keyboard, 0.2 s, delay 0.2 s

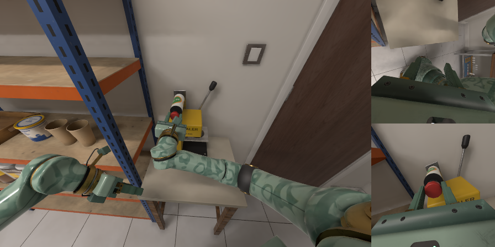R -48 310 447, 8 -1 100, 99 14 -7, 40. L -172 422 187, 60 78 17, 76 -50 -41, 58. Base. Head -22 38. Camera 648, 0 62 79, 100 0 0

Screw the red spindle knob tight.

R> w1 i2 j24 x5
